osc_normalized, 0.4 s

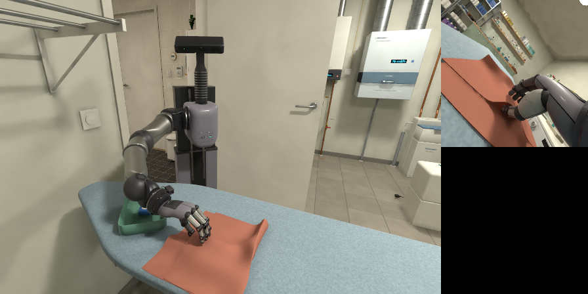R 722 -188 905, 41 40 -82, 59 57 57, 22, tips 13 22 105, 18 57 105, 3 57 105, -10 58 102. Camera 1124 -288 1279, -88 33 -33, 34 94 1

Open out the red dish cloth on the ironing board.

[0.000, 0.000, 0.000, 0.000, 0.000, 0.000, 0.80, 0.001, 0.035, 0.000, 0.000, -0.029, 0.000, 0.000, -0.042, 0.001, 0.000, -0.037, 0.000]
